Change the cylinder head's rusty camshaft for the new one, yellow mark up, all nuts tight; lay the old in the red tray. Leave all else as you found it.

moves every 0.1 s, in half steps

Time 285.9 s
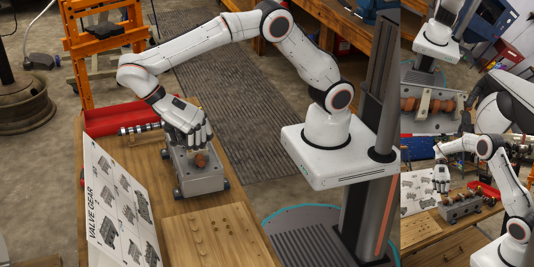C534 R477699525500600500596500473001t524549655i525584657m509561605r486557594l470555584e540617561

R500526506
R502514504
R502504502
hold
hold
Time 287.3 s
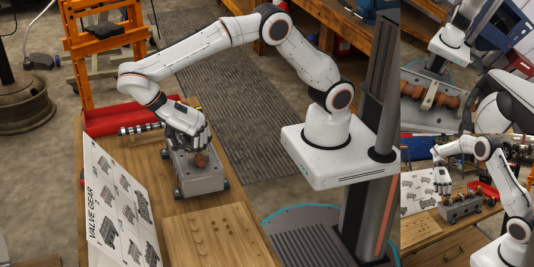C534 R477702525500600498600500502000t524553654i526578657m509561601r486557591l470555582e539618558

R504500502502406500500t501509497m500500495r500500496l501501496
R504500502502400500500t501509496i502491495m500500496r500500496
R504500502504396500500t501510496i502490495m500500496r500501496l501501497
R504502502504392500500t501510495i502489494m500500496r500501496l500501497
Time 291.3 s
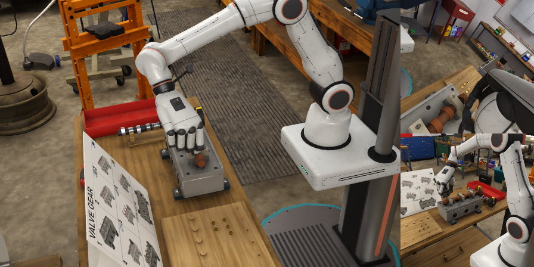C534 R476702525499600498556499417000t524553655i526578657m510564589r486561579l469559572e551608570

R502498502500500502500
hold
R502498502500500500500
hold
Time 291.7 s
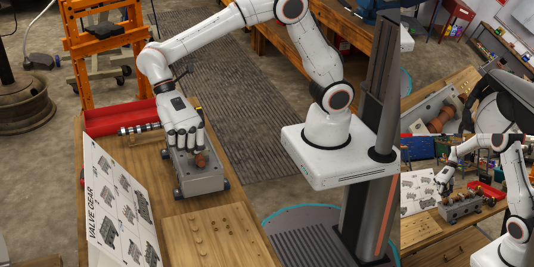C534 R476702525498600498556499417000t525553655i526578657m510564589r486561579l469559572e551608571

R502498502500500500500
hold
hold
hold
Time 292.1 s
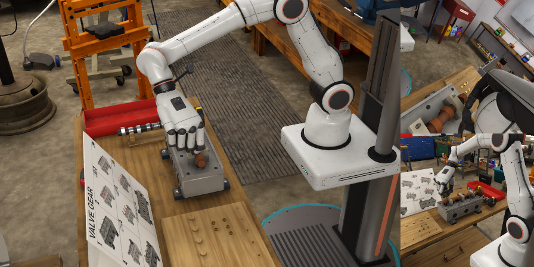C534 R476702525497600497556499417000t525553655i526578657m510564589r486561579l469559572e551608571

R502500502504512496500t501509496i502492496
R502502502504526496500t500503499i500497499
R502502504502554498500t500499500i500501500
R502500506502580500500
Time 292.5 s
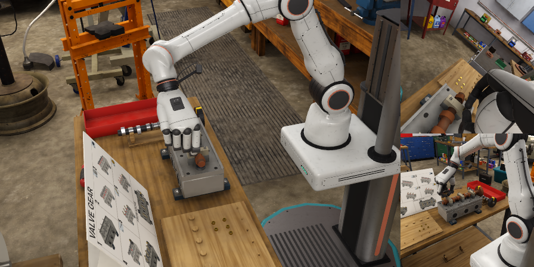C534 R476702525500600500529500404000t524553655i526578656m510564589r486561579l469559572e555605572

R504498508500592500500t501497500i500503500r501500500l499500500
R504496506500592502500t500497500i499503500
R502496506500586504500t500496500i499504500
R504496504500580504500t500499500i500504500m500499503r499499502l501500502
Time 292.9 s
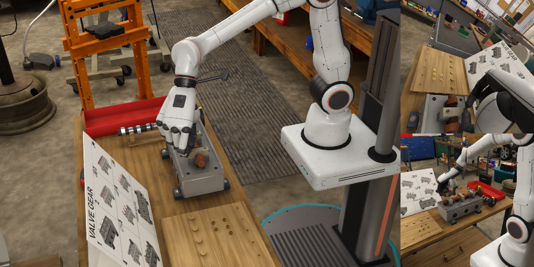C534 R476702526501600500464501407002t524549655i526582657m510564589r487561580l468559572e574599576

R504496504500570504500i500502500m500499508r499499505l501500504
R504496502500560504500i500501500m500497510r499498505l502496506
R504496502502552504500m499499510r500497509l501497507
R504498500502548504500m499500503r500498507l500499503
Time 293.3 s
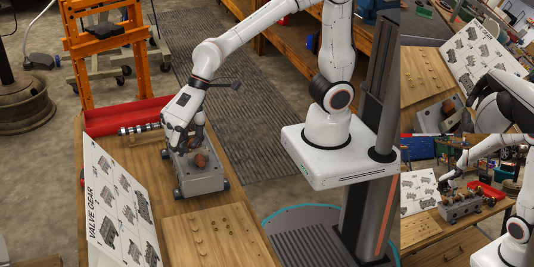C534 R476702527501600500427501432001t525550655i526584657m509561601r486558588l469555579e587597577

R504498500502544504500m500500503r500500505l501500502
R502498502502540502500m500500503r500500503l501500502
R502498502500536502500m500500503r500500503
R502498502500534502500m500501503l500500502
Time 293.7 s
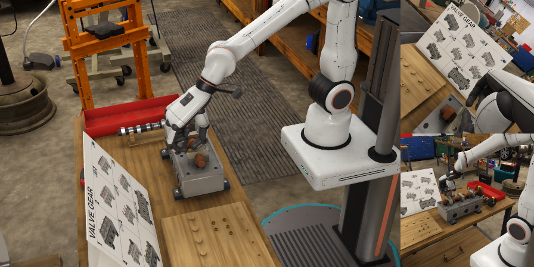C534 R476702527500600500410500457001t525550655i526584657m509561603r486558593l470556581e592597579

R502498502502534502500m500501502r500499502l500500503
R502498502502534500500
R502498500502536500500
R502498502502538500500
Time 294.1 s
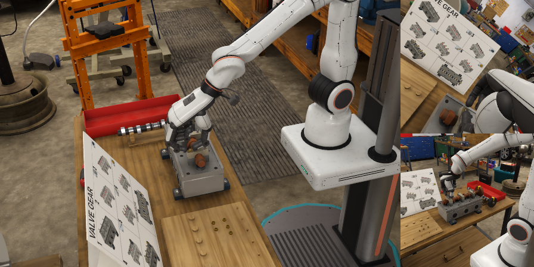C534 R477702527501600499402501482001t525550655i526584657m509562605r486557594l470556584e594597579

R500498502502542502500
R500498502502548500500
R502498500502560500500
R504498500504572500500
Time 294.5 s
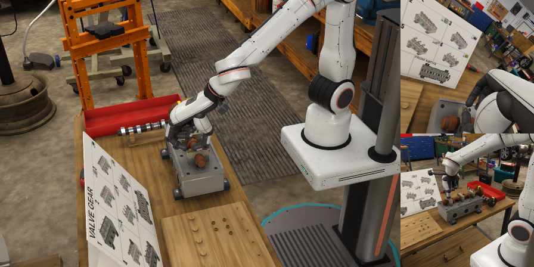C534 R477702527501600499403501523001t525550655i526584657m509562605r486557594l470556584e591597577

R504498500504580500500
R504500500504582500500
R502502498502586500500
R502502498502590500500
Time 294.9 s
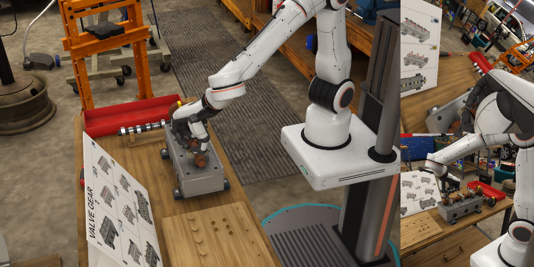C534 R478702527500600498436501577001t525550655i526584657m509562605r486557594l470556584e579598568

R502500498504594498500
R502500498502596496500
R500502498502600498500
R500502500502602498500
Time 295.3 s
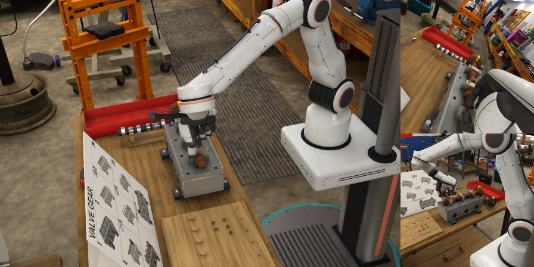C534 R478702526499600499504501600001t525550655i526584657m509562605r486557594l470556584e563606555

R500500500500604498500
R498500500500604498500
R498500502500608498500
R498500502498608498500
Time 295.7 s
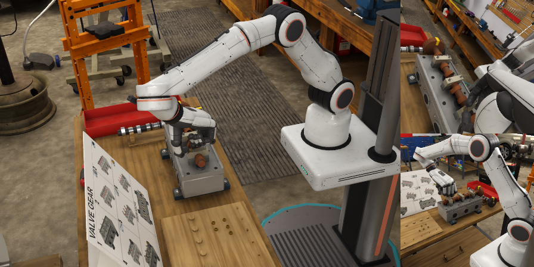C534 R478702525499600500575501566001t525550655i526584657m509562605r486557594l470556584e546616550

R500498502498604498500
R500498502498598498500
R498500502498596500500
R498500504496594500500
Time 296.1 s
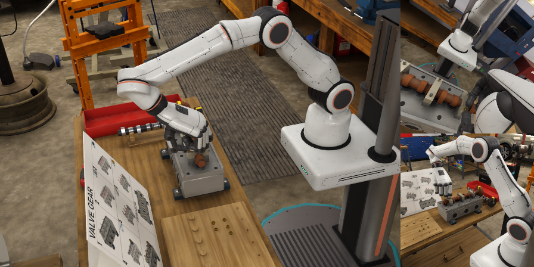C534 R477702525500600501600500498001t525550655i526584656m509562605r486557594l470556584e538619556

R500498504496574500500
R502496504496538500500
hold
hold
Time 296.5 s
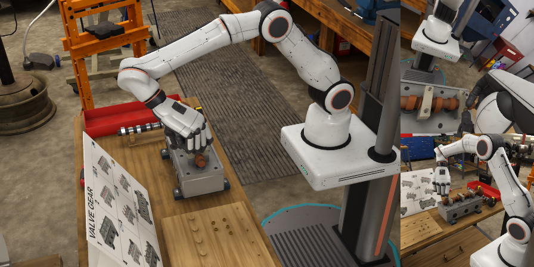C534 R477702525500600499596500473001t525550655i526584657m509562605r486557594l470556584e539617561

hold
R502498502498498502500t499505500i500495500
R502498502500494502500
R502498502500488500500t500505500
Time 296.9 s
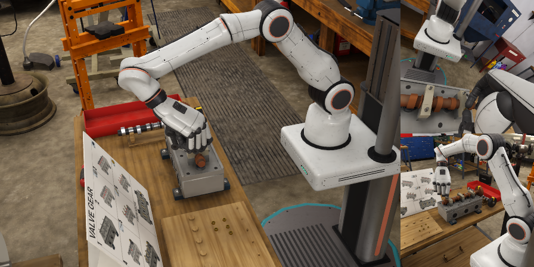C534 R477702525499600499597500477000t524554655i526580657m509562605r486557594l470556584e540617561

R502498500500480500500t501499500i501495500
R502500500500468500500i501495500
R504500500500456500500t500500499i500499499
R502500502502436500500t500504498i500497497m500500498r500501497l501500499
